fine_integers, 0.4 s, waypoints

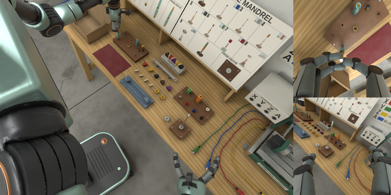R 408 -351 194, 75 55 -36, 66 -65 39, 126, tips 0 -75 146, 12 74 147, -12 74 147. L 503 429 111, -1 4 -100, -61 -79 -3, 0, tips 0 8 130, 12 -11 132, -12 0 128. Base. Camera 170 -336 927, 27 35 -90, 84 -54 4
40839,-35071,19425,-21625,-12607,-17020,12610,0,-7488,14559,1152,7363,14674,-1151,7363,14674,50288,42907,11131,-29410,10049,293,0,0,831,12996,1152,-1060,13208,-1152,48,12773,0,0,0

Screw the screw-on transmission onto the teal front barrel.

40835,-35100,19421,-21621,-12611,-17034,12610,0,-7487,14560,1152,7360,14675,-1151,7360,14675,50371,43001,10627,-28009,13528,344,0,0,-462,12173,1151,838,11900,-1152,608,12343,-17,20,0
